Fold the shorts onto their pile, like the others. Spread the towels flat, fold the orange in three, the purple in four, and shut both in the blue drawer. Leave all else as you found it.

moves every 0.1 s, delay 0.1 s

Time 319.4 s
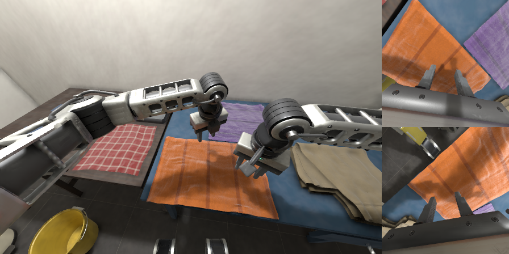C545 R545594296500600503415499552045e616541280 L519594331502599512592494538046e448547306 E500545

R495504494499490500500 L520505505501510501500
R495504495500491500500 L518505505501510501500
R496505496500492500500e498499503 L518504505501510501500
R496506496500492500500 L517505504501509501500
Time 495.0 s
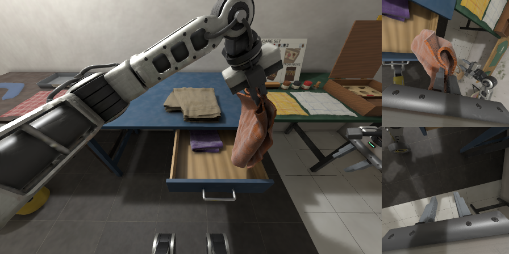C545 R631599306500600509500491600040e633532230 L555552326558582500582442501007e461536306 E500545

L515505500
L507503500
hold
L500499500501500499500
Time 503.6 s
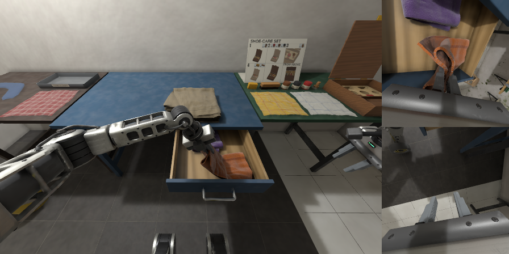C545 R631599306500600509500491600040e633532230 L522613325550587500587450500007e428566296 E500545

L485515500500500505500
L485515500500501505500
L486515500500501505500
L486515500500500505500
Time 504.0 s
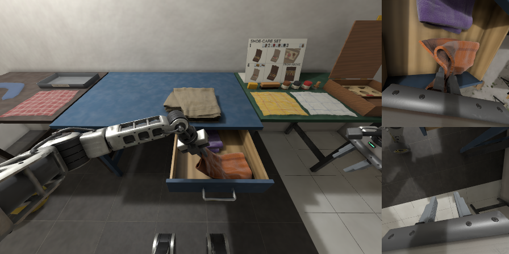C545 R631599306500600509500491600040e633532230 L517619325545589500589455500007e426567295 E500545

L486515501500500506500
L485515501500500506500
L486515500500500506500
L486515500500500507500
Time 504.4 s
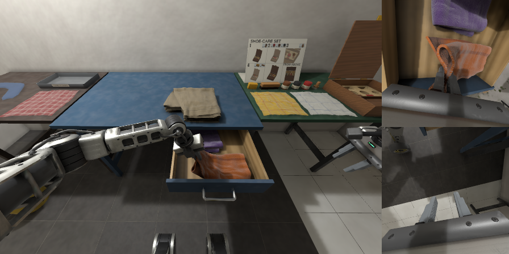C545 R631599306500600509500491600040e633532230 L510626326537593500593463500007e425568294 E500545

L486515500500500508500
L486515500501500508500
L486515500500500509500
L487514500500500509500
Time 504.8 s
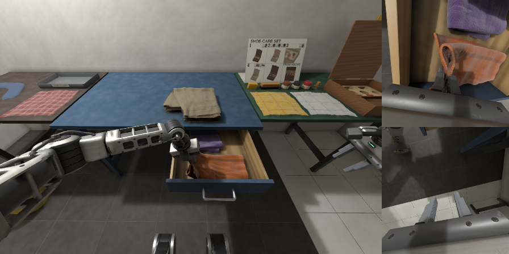C545 R631599306500600509500491600040e633532230 L504633325527596500596473500007e425568294 E500545

L489512500500500508500
L492509500500500507500
L494506500500500505500
L497503500500500503500
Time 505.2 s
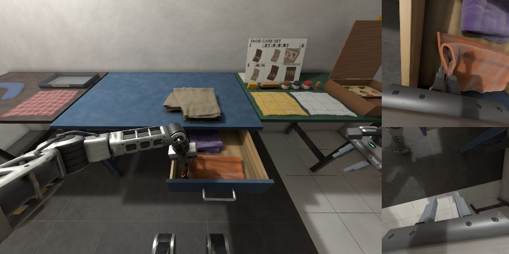C545 R631599306500600509500491600040e633532230 L500637325518598500598482500007e427568295 E500545

hold
hold
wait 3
L499502501
L497504501500500501505
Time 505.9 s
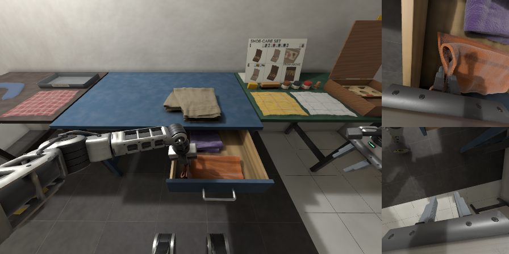C545 R631599306500600509500491600040e633532230 L499638325516599500599484500007e427568295 E500545

L495503501500500502500
L493501501500500503515
L493496501500500503500
L494490500500500503500
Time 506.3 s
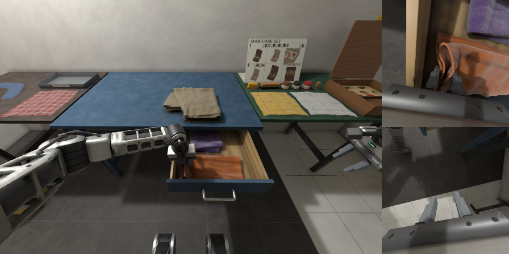C545 R631599306500600509500491600040e633532230 L497639326513599500599487500028e427568295 E500545

L496487500500500503500
L498488500
L499488500500500501500
L499487500500500501503
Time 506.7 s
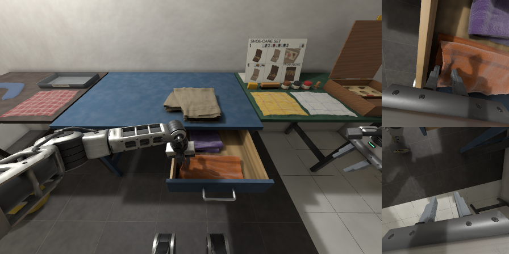C545 R631599306500600509500491600040e633532230 L495634326510600500600490500028e426565296 E500545

L499487500
L500488500
L500488500
L501488500
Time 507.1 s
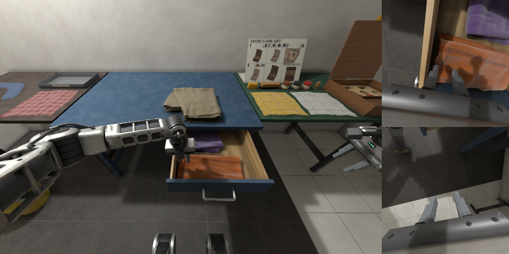C545 R631599306500600509500491600040e633532230 L495629326509600500600491500031e425563297 E500545

L501488500
L501488500
L500487500
L501487500
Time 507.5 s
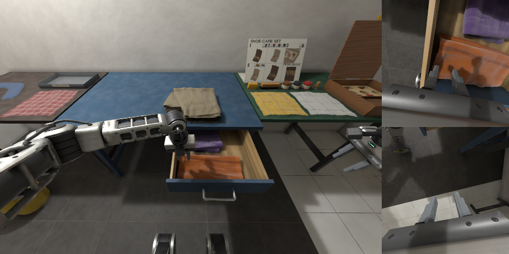C545 R631599306500600509500491600040e633532230 L496623326509600500600491500031e425560298 E500545

L501488500
L501488500
L500488500
L500488500
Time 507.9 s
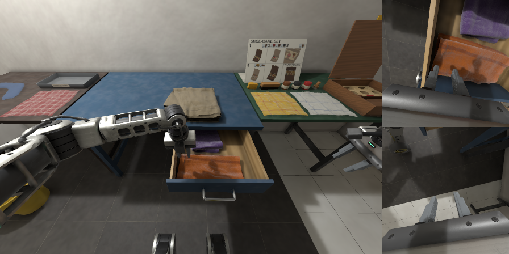C545 R631599306500600509500491600040e633532230 L496618326509600500600491500031e424558299 E500545

L500488500
L499488500
L499488501
L499488500500500499500
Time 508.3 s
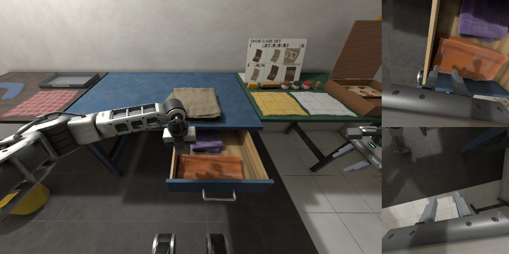C545 R631599306500600509500491600040e633532230 L495612326509600500600491500031e424556299 E500545

L499488500
L498488500500500499500
L498488500500500499500
L498488500500500499503
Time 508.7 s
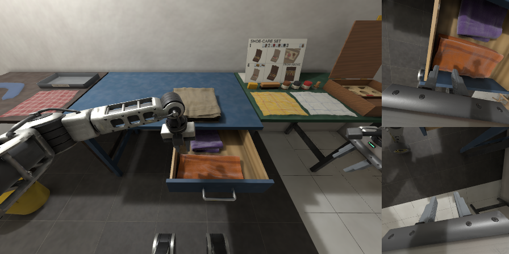C545 R631599306500600509500491600040e633532230 L495607326510599500599490500031e422554299 E500545

L498488500500500498500
L497488500
L497489500500500499500
L498490500500500499500
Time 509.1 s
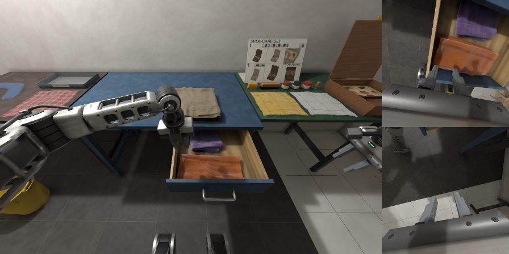C545 R631599306500600509500491600040e633532230 L494602326513599500599487500034e420552299 E500545

L499493500500500499500
L499495500
hold
hold
